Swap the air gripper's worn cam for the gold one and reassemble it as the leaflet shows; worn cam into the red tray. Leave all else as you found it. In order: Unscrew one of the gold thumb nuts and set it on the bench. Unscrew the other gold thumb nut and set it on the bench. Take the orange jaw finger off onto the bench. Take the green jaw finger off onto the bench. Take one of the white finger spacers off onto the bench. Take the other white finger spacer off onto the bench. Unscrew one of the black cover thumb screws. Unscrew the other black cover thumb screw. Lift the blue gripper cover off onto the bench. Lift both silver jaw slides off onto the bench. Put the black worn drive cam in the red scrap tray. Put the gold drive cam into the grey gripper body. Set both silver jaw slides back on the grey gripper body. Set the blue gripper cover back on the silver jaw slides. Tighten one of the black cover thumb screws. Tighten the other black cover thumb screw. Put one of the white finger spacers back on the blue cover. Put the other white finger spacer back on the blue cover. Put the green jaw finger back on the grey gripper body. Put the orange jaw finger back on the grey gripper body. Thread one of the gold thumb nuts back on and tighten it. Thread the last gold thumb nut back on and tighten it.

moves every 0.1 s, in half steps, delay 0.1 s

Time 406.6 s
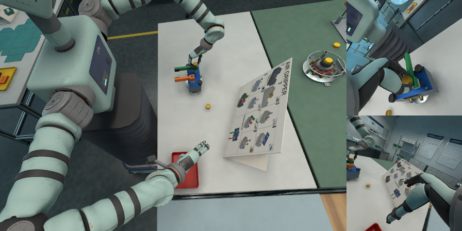C562 R498658291512585551587466536081t513490603i518589604m503590605e421585234 L506683418500600500593500538022t513479605i518444606m503444606e476596446

Lt500503500i500497500m500497500
L497498502t500505500i500494500m500494500
Lt500503500i500495499
Li500497499m500497499
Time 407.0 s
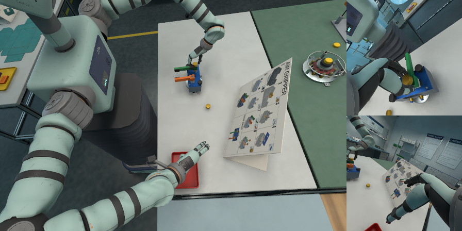C562 R498658291512585551587466536081t513490603i518589604m503590605e421585234 L506683418500600500593500538030t513482605i518439606m503440606e476596446

Li500500499
L497498502500476500500i500501500
L497498502500440500500
L497498502499418498500
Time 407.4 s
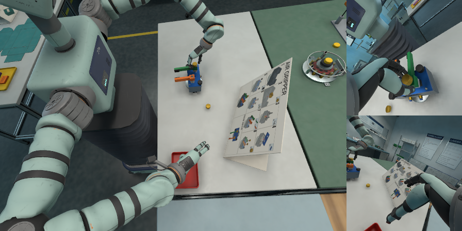C562 R498658291512585551587466536081t513490603i518589604m503590605e421585234 L506684418500600501586500551033t513483605i518438605m503438605e476596448

L497498502499412498500
L497496502500412500500
L497496502500412500500
L498496501499410498500
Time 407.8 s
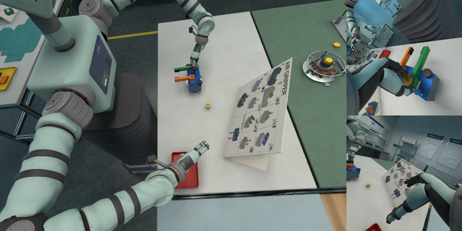C562 R497658292512585551587466536081t513490603i518589604m503590605e421585234 L506684419500600501536499593032t513483605i518438605m503438605e469593462

L497498500499410498500
L497498500499412498500
L498496501499412498500
L498496501499436498500
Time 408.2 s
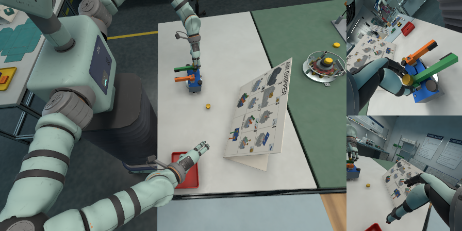C562 R497658291512585551587466536081t513490603i518589604m503590605e421585234 L506684418500600501468499595032t513483605i518438605m503438605e461588470

L498498501499472498500
hold
hold
L500496503500502500500
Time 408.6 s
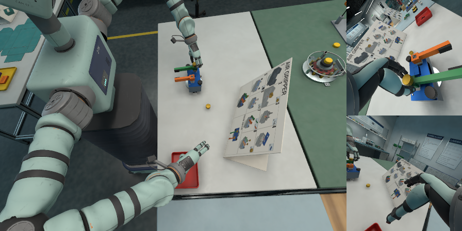C562 R498658291512585551587466536081t513490603i518589604m503590605e421585234 L506684418500600500449500586032t513483605i518438605m503438605e460585470

L498496501
Lt500496500i500503500m501503500
L496496498t500494500i500508500m501509500
L496494498i500505500m500507500
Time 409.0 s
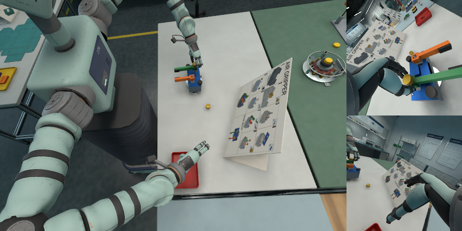C562 R498658291512585551587466536081t513490603i518589604m503590605e421585234 L506683418500600500450500586029t513481605i518440605m503440605e460585470

Lt500495500i500504500m500505500
Lt500498499i500501500m500499500
Lt502484495i500509497m500503498
L497498500500504500500t503472489i499518494m500508497
L497496500500516500500t504466484i499522491m500511496
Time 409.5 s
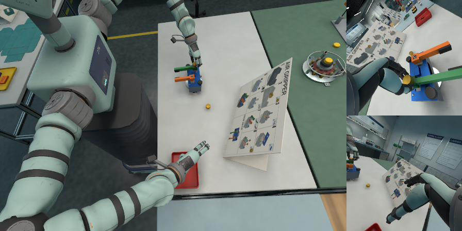C562 R498658292512585551587466536081t513490603i518589604m503590605e421585234 L506683418500600500450500586020t513478604i518444605m504445605e460584470

L497496500500528500500
L500496500500532500500t505466484i499523490m501510496
L497496500500532500500t505467484
L497496500500534500500
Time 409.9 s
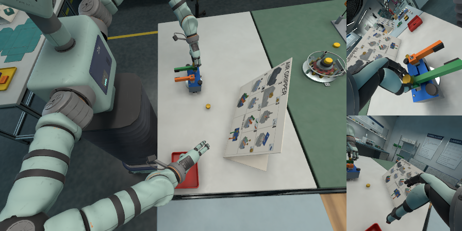C562 R498658292512585551587466536081t513490603i518589604m503590605e421585234 L506683418500600500466500594016t512476604i520445605m503448604e460587471

L496496498500534500500t508469485i493520491
L496496498500534500500t509472488i491518492m500508497
L494496499500534500500t510475490i491517493m500506498
L497496500500532500500t511477491i494517494
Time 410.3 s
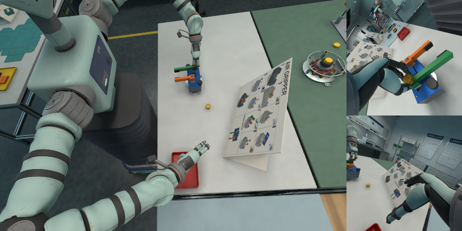C562 R498658292512585551587466536081t513490603i518589604m503590605e421585234 L506683418500600500492500600014t508474603i522447605m504448604e462590470

L497496500500532500500t509478492i499517494m501505498
L497496500500534500500t506479492i499516494m501503498
L494496499500534500500t503481493i499515495m501502499
L494496499500532500500i499518493
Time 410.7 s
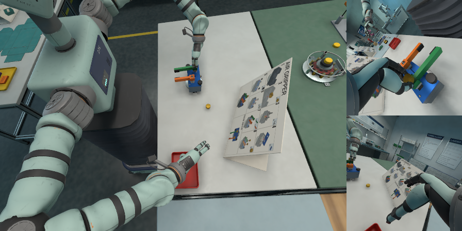C562 R498658292512585551587466536081t513490603i518589604m503590605e421585234 L507683418500600500518500598016t516475604i518443606m503450604e465592467

L493496500500528500500t501476491i499521492m501503499
L493496500500518500500t501474489i499523491m501504498
Lt501473489
hold
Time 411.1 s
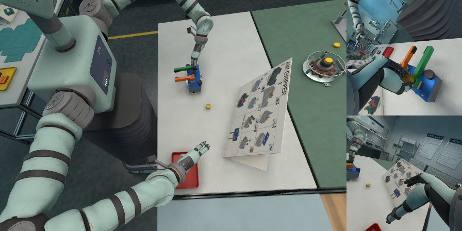C562 R498658291512585551587466536081t513490603i518589604m503590605e421585234 L507683418500600500537500593016t515475604i517444605m503450604e467594464

hold
L494496502503512500500t501472487i500524490e510498483
L494496502503526500500t501471487i500525490m501505498
L494496502500530500500m501506497
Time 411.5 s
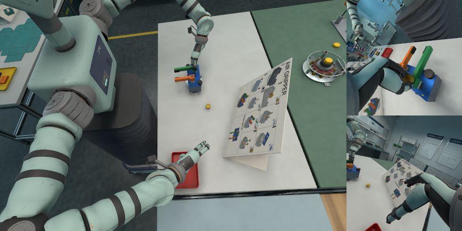C562 R498658292512585551587466536081t513490603i518589604m503590605e421585234 L507683418500600500541500591016t515475604i517443605m503450604e468594463

L494496502500530500500
L494496502500518500500
hold
L495496503
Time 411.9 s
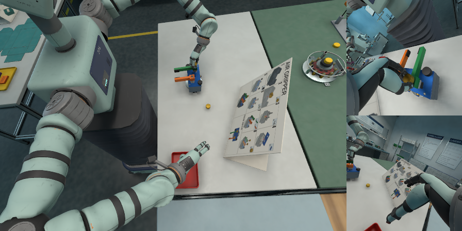C562 R498658291512585551587466536081t513490603i518589604m503590605e421585234 L506683418500600500558500581016t514475604i518444605m503450604e470595459

hold
L495496503500502500500
L495496503500514500500
L495496503500526500500
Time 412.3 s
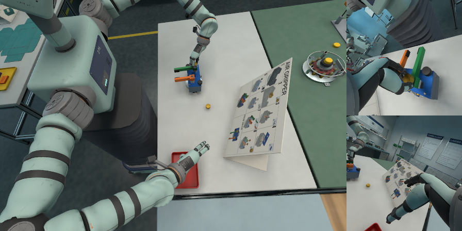C562 R498658291512585551587466536081t513490603i518589604m503590605e421585234 L506683418500600500560500580016t514475604i518444605m503449604e470595459

L495496503500530500500
L495496503502528499500t502471487i499525489
L495496503502518499500
hold
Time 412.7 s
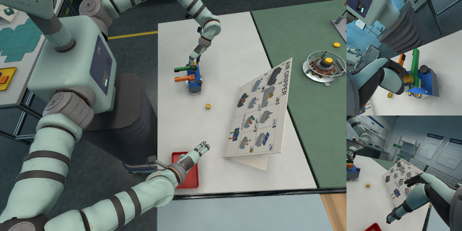C562 R498658291512585551587466536081t513490603i518589604m503590605e421585234 L506683418500600500576500565016t513475604i519444605m503449604e473596455

hold
Lt503478492i497519493m501506498
Lt502492498i499506498m500502499
Lt501501500i500499500m500499500
Lt501501500i501499500
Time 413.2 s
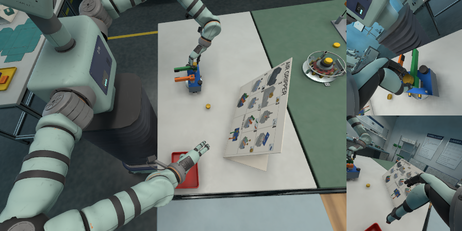C562 R498658291512585551587466536081t513490603i518589604m503590605e421585234 L506683418500600500576500564017t511475604i519443605m503448605e473596454

Lt501501500i500499500m500498500
Lt501502500i500498500m500498500
Lt501506500i500495500m500494500
Lt502511500i499491500m501489500
Lt501508500i499495500
Lt501504500i499498500m500495500
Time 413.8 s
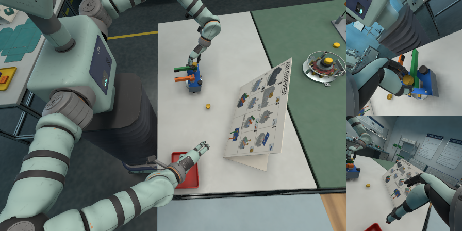C562 R498658291512585551587466536081t513490603i518589604m503590605e421585234 L506683418500600500576499565031t512482604i519437606m503440605e473596454

hold
hold
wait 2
L498498501500494500500
L498498501500462500500
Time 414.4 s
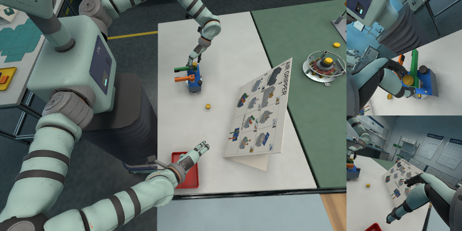C562 R498658291512585551587466536081t513490603i518589604m503590605e421585234 L506683418500600500576499565039t513487604i518435606m503435605e473596454

L497498502500428500500
L495496503500412500500e465480554
L495496503499408498500
L497496502499410498500
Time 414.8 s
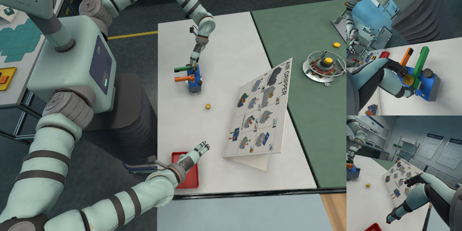C562 R498658291512585551587466536081t513490603i518589604m503590605e421585234 L506683418500600501539499592039t513487604i518435606m503435605e468593463

L498498501497410500500
L499496498497410500500
L498496501500416500500
L498498501500450500500
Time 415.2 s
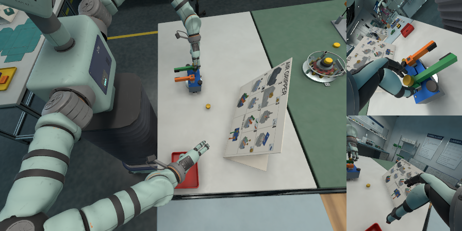C562 R497658292512585551587466536081t513490603i518589604m503590605e421585234 L506683418500600500471500596039t513487604i518435606m503435605e461587471

L498498501499484498500
hold
hold
Lt500497500i499504499m500502500
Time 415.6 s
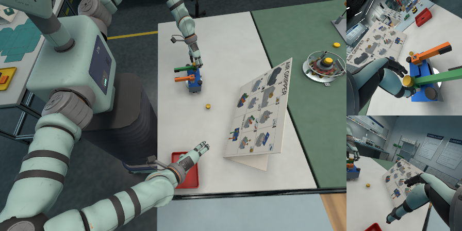C562 R498658291512585551587466536081t513490603i518589604m503590605e421585234 L506683418500600500450500586039t513487604i518435606m503435605e460584471

L498498501502500499500t500492500i499509499m500508500
Lt500488500i500512500m500511500
Lt500496500i500503500m500503500
L498498501t501491498i500504499m500502499
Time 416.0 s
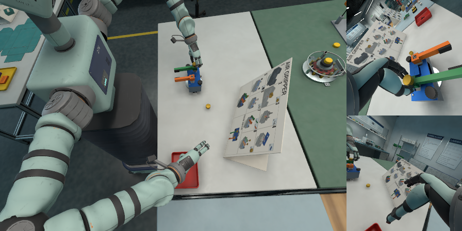C562 R498658292512585551587466536081t513490603i518589604m503590605e421585234 L506683418500600500450500586025t513480604i518443605m503442605e460584470

L498498501500502500500t502479493i499512496m501504498
L498498501500514500500t504469486i499520492m501509496
L498498501500528500500t504470487i499521492m500508497
L497496500500534500500t504469486i499523490m500509497
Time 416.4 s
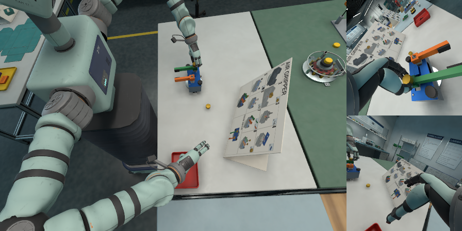C562 R498658292512585551587466536081t513490603i518589604m503590605e421585234 L506683418500600501454500589018t513475603i517444605m504446604e460585470

L497496500500534500500i500524490
L500496500500532500500
L498496501500532500500t502469485
L497498500500534500500
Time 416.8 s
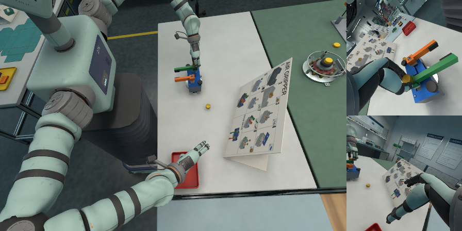C562 R498658291512585551587466536081t513490603i518589604m503590605e421585234 L506683418500600501478500598017t515475604i512444604m503447603e461588471

L497496500500534500500
L497496500500532500500t497470485m501506498
L497498500500532500500
L497496500500534500500t495470486i504525490
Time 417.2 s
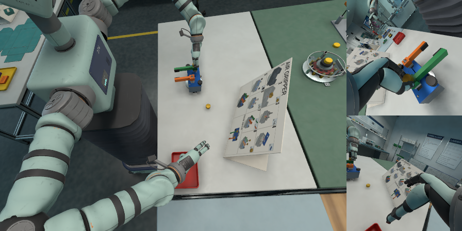C562 R498658292512585551587466536081t513490603i518589604m503590605e421585234 L506683418500600500503500600016t518475604i513444605m503448603e463591469

L497496500500534500500
L496498501500534500500
L496496501500532500500t494470485i498523490
L497496500500520500500
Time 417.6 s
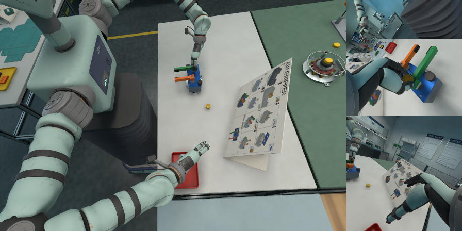C562 R498658291512585551587466536081t513490603i518589604m503590605e421585234 L506683418501600500529500596016t518474604i520444605m503448604e466593466

Lt493470486i500524490
Li504526489
hold
Lt492471486i499524490m502507497
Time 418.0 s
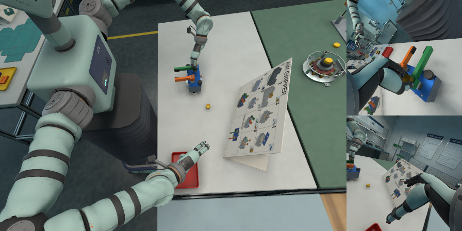C562 R498658292512585551587466536081t513490603i518589604m503590605e421585234 L506683418500600500537500593016t517474604i518444605m502448604e467594464

Li498522491
hold
Lt492470485i499523490
Lt491471485i497522491
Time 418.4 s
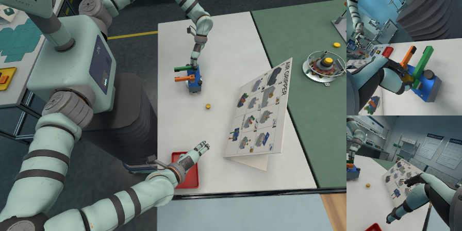C562 R498658291512585551587466536081t513490603i518589604m503590605e421585234 L506683418500600500536500593016t517475604i520444605m503447604e467594464

hold
Li502524489m501508496
Li499523490
L497496500500510500500
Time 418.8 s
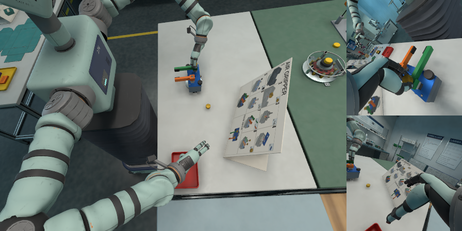C562 R498658292512585551587466536081t513490603i518589604m503590605e421585234 L506683418500600500536500593017t514475604i518444605m503447604e467594464

L498496501500524500500t493471486
L500496500500532500500
L502496499500532500500t493472487
L500496497502526499500
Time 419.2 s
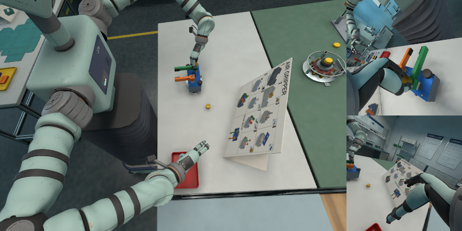C562 R497658292512585551587466536081t513490603i518589604m503590605e421585234 L506683418500600500549500587018t513475604i513445604m502446604e469595462

L499496498502514499500
hold
Lt490472487i504524490
hold
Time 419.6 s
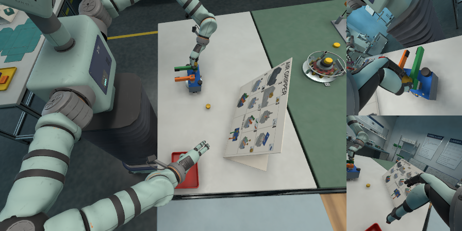C562 R498658292512585551587466536081t513490603i518589604m503590605e421585234 L506683418500600500558499582017t515475604i513445604m502446604e470595460

L500496500500512500500i503523491
L502496499500526500500i500516493
L503496498500534500500
L505496497500538500500i501517493m502510496
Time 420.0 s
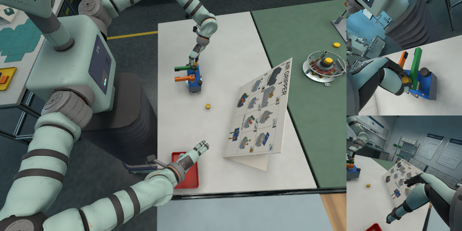C562 R497658292512585551587466536081t513490603i518589604m503590605e421585234 L505683419500600500564500577016t514475604i516448604m502445604e471596458

L504496495499540498500i498510496m502512495
L503496493499540498500i498508497
L503494490502530499500
L505494489502514499500t502474487i498513494m500510496
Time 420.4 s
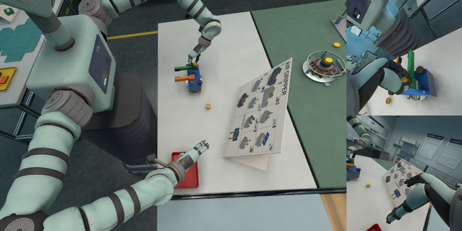C562 R497658292512585551587466536081t513490603i518589604m503590605e422585234 L505684420500600500583500556012t514472603i518451603m504444605e474597453

hold
L501494487t501477489m500512496
Lt499477489i499514494m501514496
hold
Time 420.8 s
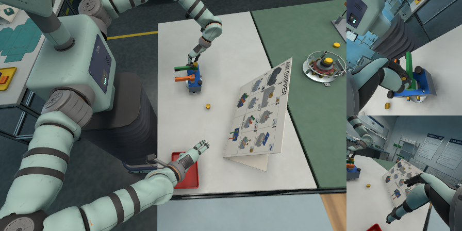C562 R497658292512585551587466536081t513490603i518589604m503590605e421585234 L505684420500600500586500551001t520462600i517454602m503445604e474597452

Lt496489494i501511496m500509497
Lt495505502i502501500m500499499
Lt493524506i502487502m500489500
Lt491531507i501481502m500486501
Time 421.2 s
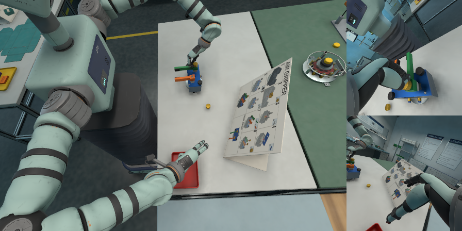C562 R497658292513585551587466536081t513490603i518589604m503590605e422585234 L505683419500600500586500551000t522457598i516453603m504448604e474597451

Lt488536506
Lt486540506i501492501
L514500500t485543503
Lt483533498
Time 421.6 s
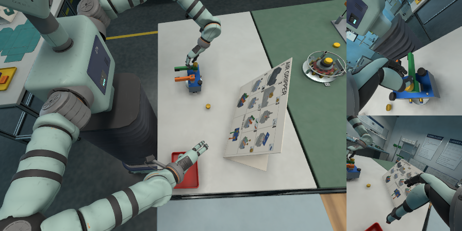C562 R496657291513585551587466536081t513490603i518589604m503590605e422585234 L504682418501600500586499551029t521476603i517435605m504434605e474597451

Lt496502499
Lt502488501
Lt505485502
hold
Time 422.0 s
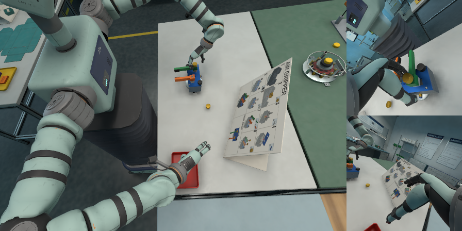C562 R498658291512585551587466536081t513490603i518589604m503590605e421585234 L507683418500600501586500551051t509497604i518434606m504434605e475597451

Lt502495500
hold
L501490502
L498470501
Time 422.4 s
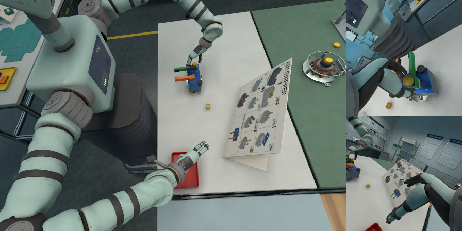C562 R497658291512585551587466536081t513490603i518589604m503590605e421585234 L506683418500600500586499551041t512488604i518434606m504434605e474597451

L501468487500486500500
L507484461500460500500e500492497
L513498439500438500500
L520510427500426500500
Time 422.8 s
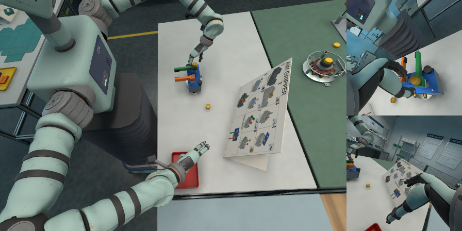C562 R497658291512585551587466536081t513490603i518589604m503590605e421585234 L507679414500600501578499562041t513487604i518434606m504434605e474594451

L523516422499420498500
L522516421499418498500
L521516419497418500500
L521516419496418498500
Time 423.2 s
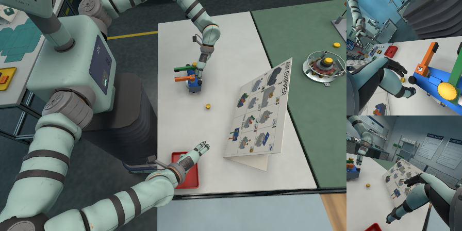C562 R498658291512585551587466536081t513490603i518589604m503590605e421585234 L512682397500600502530498595041t513487604i518434606m504434605e474595451

L521516419498418497500
L519516420499418498500
L520526425499424498500
L519542433500430497500
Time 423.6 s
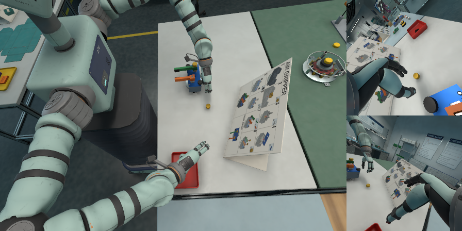C562 R497658291512585551587466536081t513490603i518589604m503590605e421585234 L517686379499600501468499595041t513487604i518434606m504434605e477591439

L514556451500446497500
L508568473500470497500
L500566490499486498500
L497550500
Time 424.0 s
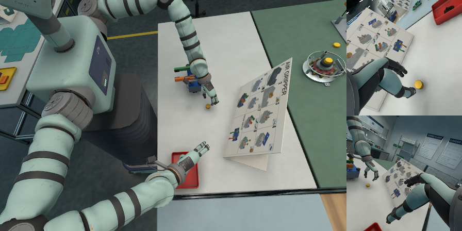C562 R498658291512585551587466536081t513490603i518589604m503590605e421585234 L521699367499600501434499576041t513487604i518434606m504434605e480596420

L497530502
L497510502500500497500
L497500500
hold
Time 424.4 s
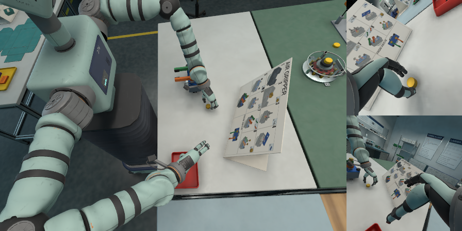C562 R498658292512585551587466536081t513490603i518589604m503590605e421585234 L521706367500600500433500574041t513487604i518434606m504434605e480603420

hold
L498506504t500496500i500506500m500505500
L498516504
L498518504t500496500i500506500m500505500
